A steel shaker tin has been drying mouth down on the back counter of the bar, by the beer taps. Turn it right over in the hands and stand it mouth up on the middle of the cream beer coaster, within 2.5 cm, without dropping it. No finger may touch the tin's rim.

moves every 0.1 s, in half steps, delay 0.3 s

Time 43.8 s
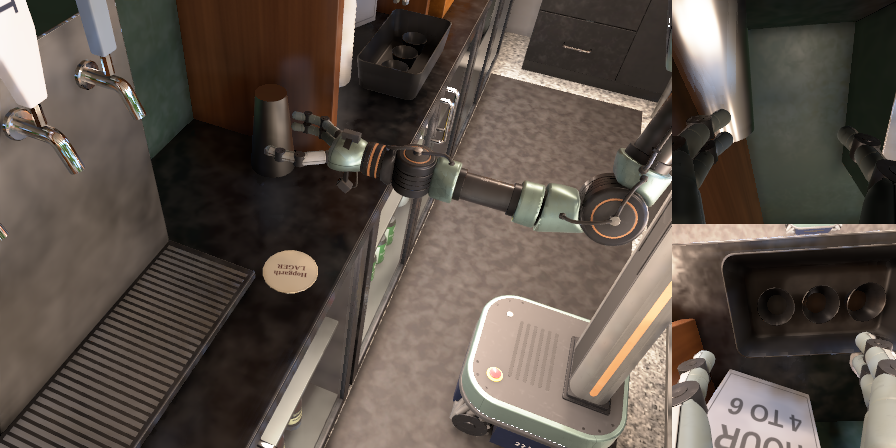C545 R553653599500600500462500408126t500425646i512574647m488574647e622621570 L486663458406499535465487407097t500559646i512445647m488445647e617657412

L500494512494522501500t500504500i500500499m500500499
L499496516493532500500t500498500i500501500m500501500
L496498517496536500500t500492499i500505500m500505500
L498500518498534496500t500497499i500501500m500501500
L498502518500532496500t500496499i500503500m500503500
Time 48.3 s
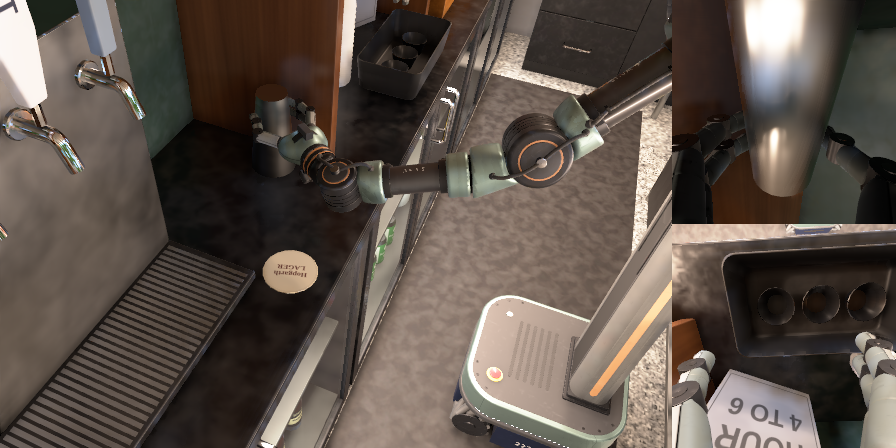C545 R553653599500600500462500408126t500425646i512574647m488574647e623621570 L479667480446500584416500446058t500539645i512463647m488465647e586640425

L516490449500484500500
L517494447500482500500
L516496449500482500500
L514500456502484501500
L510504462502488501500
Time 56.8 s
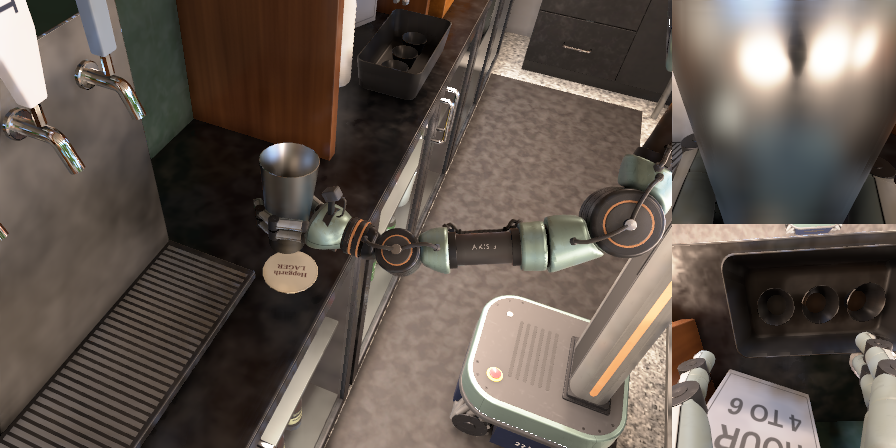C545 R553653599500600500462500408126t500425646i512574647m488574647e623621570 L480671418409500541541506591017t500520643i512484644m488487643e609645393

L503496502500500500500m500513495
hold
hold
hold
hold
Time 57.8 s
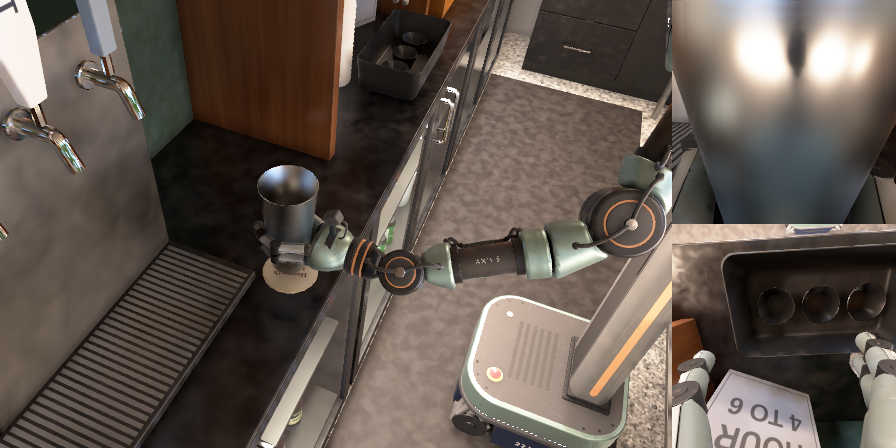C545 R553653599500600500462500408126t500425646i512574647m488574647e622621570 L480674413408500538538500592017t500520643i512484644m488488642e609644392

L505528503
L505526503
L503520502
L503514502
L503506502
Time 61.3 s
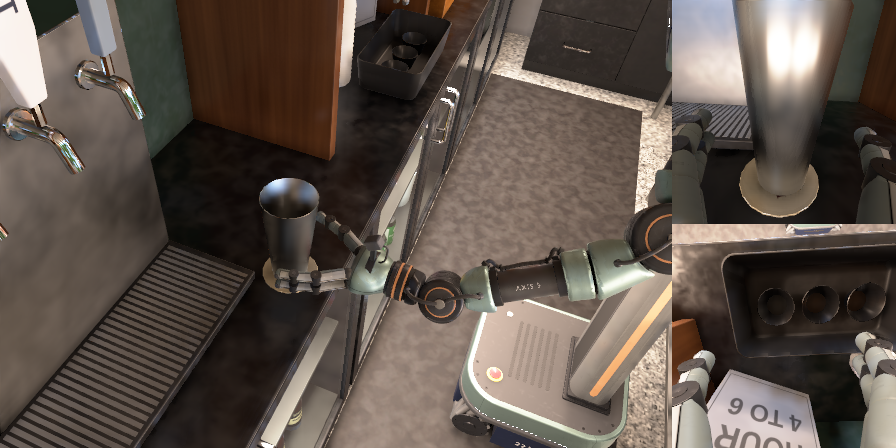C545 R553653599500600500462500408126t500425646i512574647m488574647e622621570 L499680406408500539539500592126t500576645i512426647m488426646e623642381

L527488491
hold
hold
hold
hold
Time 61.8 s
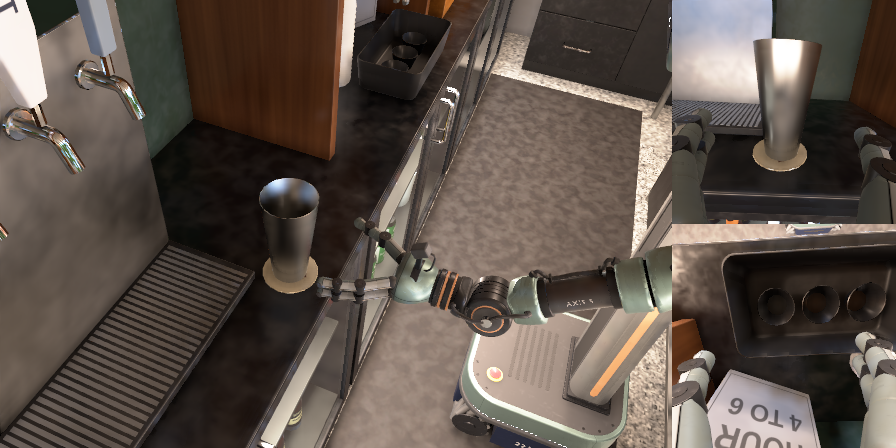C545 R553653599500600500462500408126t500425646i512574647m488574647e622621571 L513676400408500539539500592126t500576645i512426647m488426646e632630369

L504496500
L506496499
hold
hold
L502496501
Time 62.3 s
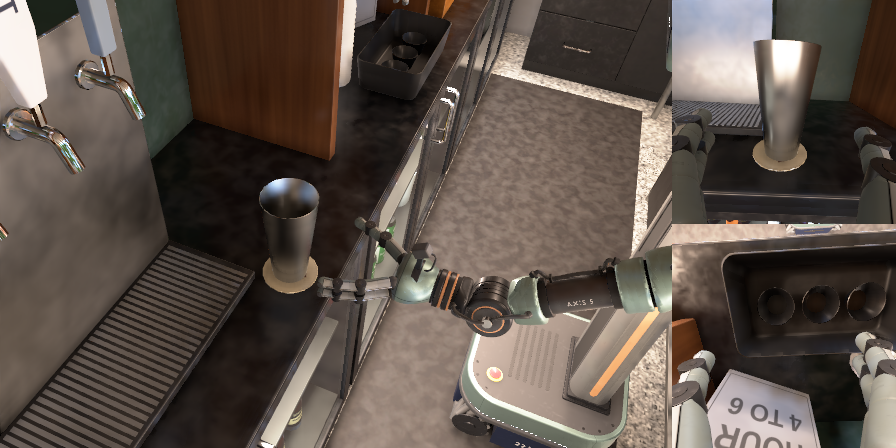C545 R553653599500600500462500408126t500425646i512574647m488574647e622621570 L513676400408500539539500592126t500576645i512426647m488426646e632630369

hold
hold
hold
hold
hold
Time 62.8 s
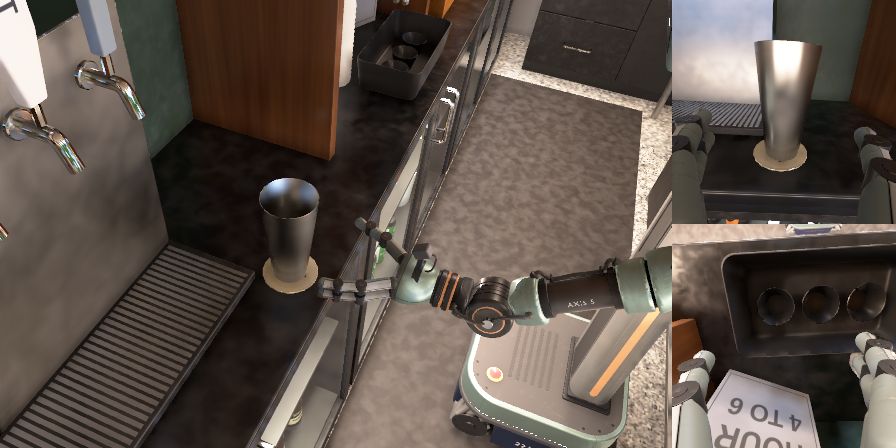C545 R553653599500600500462500408126t500425646i512574647m488574647e622621570 L513676400408500539539500592126t500576645i512426647m488426646e632630369

hold
hold
hold
hold
hold
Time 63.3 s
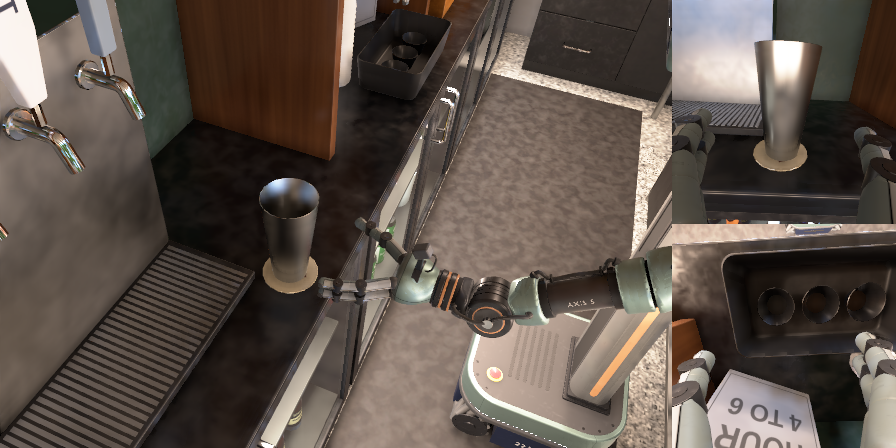C545 R553653599500600500462500408126t500425646i512574647m488574647e622621570 L513676400408500539539500592126t500576645i512426647m488426646e632630369

hold
hold
hold
hold
hold
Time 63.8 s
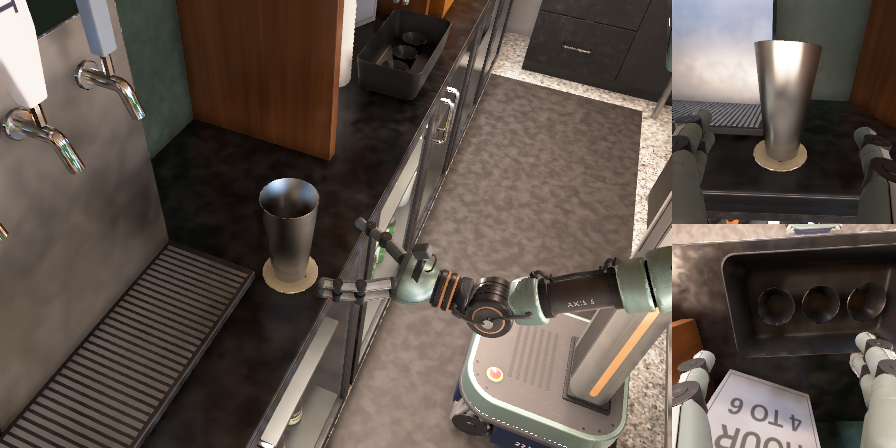C545 R553653599500600500462500408126t500425646i512574647m488574647e622621570 L513676400408500539539500592126t500576645i512426647m488426646e632630369

hold
hold
hold
hold
hold
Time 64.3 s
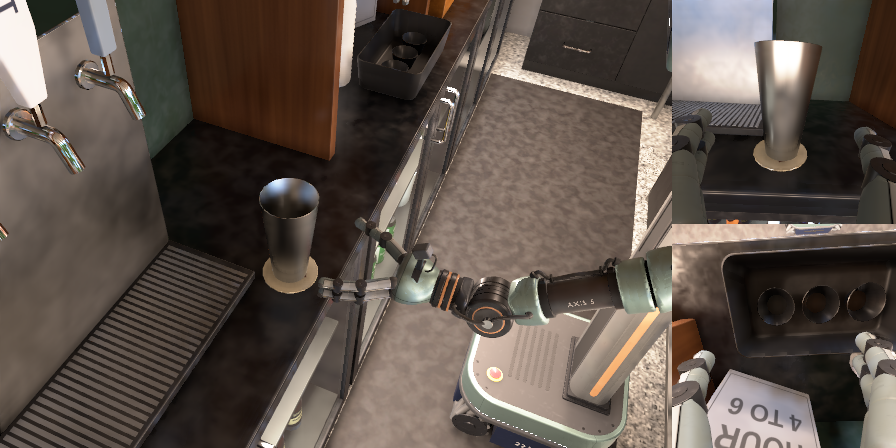C545 R553653599500600500462500408126t500425646i512574647m488574647e622621570 L513676400408500539539500592126t500576645i512426647m488426646e632630369

done
